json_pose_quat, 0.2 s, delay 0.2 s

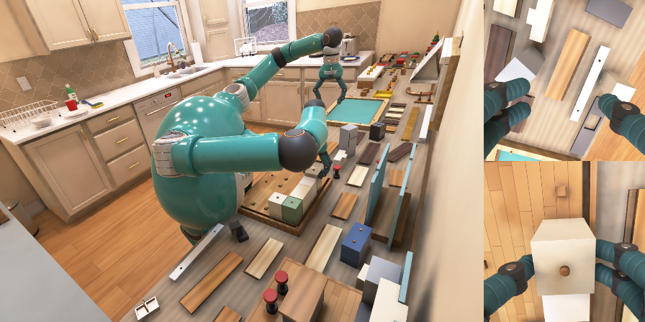R 366 71 109, 0 0 -100, 96 -27 0, 43, tips 0 -30 145, 12 30 146, -12 30 146. L 400 357 280, 0 0 -100, -100 -1 0, 59, tips 0 38 145, 12 -37 147, -12 -37 146. Base. Camera 439 -715 639, -35 79 -51, 93 33 -13
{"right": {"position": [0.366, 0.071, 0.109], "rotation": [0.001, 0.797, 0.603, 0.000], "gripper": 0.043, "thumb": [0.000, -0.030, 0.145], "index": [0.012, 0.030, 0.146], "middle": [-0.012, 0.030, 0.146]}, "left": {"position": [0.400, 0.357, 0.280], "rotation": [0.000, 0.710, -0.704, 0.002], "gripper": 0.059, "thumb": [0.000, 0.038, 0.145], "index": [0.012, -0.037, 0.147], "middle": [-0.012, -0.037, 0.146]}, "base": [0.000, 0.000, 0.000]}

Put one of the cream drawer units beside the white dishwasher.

{"right": {"position": [0.366, 0.069, 0.098], "rotation": [0.002, 0.797, 0.604, -0.001], "gripper": 0.028, "thumb": [0.000, -0.019, 0.142], "index": [0.012, 0.019, 0.144], "middle": [-0.012, 0.021, 0.144]}, "left": {"position": [0.400, 0.356, 0.280], "thumb": [0.000, 0.039, 0.145], "index": [0.012, -0.038, 0.147], "middle": [-0.012, -0.038, 0.146]}}
